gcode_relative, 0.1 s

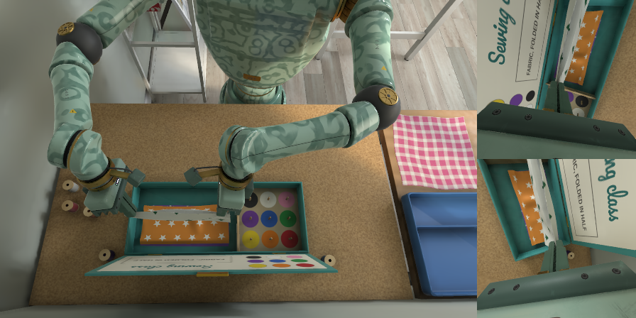R 681 -190 189, 29 27 -92, 91 21 34, 2. L 633 15 191, 38 -13 -92, -91 -20 -35, 2. Base. Camera 757 63 842, -37 -5 -93, -21 98 3

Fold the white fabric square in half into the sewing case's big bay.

T1 G91 G1 X12.3 Y2.7 Z-1.5 A0.2 B-1.1 C0.0 S5.4
T2 G91 G1 X12.1 Y2.8 Z-1.9 A0.2 B-1.2 C0.0 S3.6
